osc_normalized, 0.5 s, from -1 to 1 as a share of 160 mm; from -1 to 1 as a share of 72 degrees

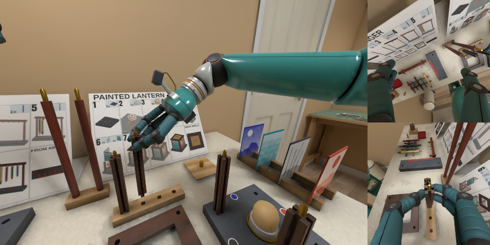R 426 119 179, -38 69 -62, 88 48 0, 11, tips 0 -13 144, 12 15 146, -12 15 146. L 415 419 376, -1 0 -100, 1 -100 0, 126, tips 0 75 145, 12 -74 147, -12 -74 147. Base. Camera 201 7 292, 95 7 -29, 8 -100 0

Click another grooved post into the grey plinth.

[0.106, -0.298, 0.080, 0.000, -0.001, -0.013, 1.00, 0.000, 0.000, 0.000, 0.000, 0.000, 0.000, 0.000, 0.000, 0.000, 0.000, 0.000, 0.000, 0.000, 0.000, 0.000, -1.00, 0.000, 0.000, 0.000, 0.000, 0.000, 0.000, 0.000, 0.000, 0.000, 0.000, 0.000, 0.000]
